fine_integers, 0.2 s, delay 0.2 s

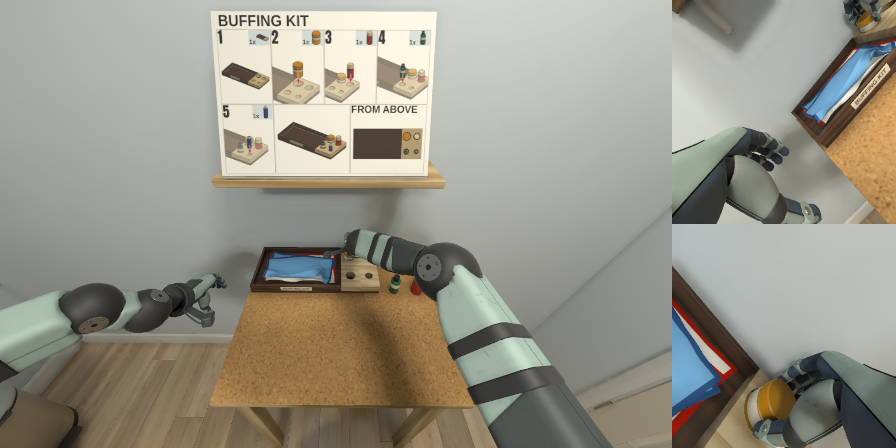R 711 -44 61, 20 -1 -98, 98 -1 20, 41, tips 12 11 105, 18 64 105, 3 65 105, -10 59 103. L 476 310 123, 18 -1 -98, -98 1 -18, 60, tips 13 -3 105, 18 -75 106, 3 -75 106, -11 -75 102. Base. Head 0 38. Camera 141 2 633, 79 0 -62, 0 -100 0
71109,-4402,6054,21200,21005,2093,4066,1153,1081,10458,1769,6350,10544,342,6464,10539,-1036,5852,10256,47605,31045,12311,-21205,21487,-2023,5963,1261,-307,10469,1780,-7543,10557,340,-7518,10567,-1097,-7546,10247,0,0,0,16,6644

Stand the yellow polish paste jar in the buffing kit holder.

71038,-4395,5964,21192,20998,2101,4419,1150,840,10463,1789,6560,10559,342,6564,10539,-1036,6062,10257,47628,31045,12301,-21205,21485,-2024,5940,1269,-373,10467,1775,-7537,10552,345,-7469,10566,-1092,-7500,10246,-20,-8,-1,-14,6664
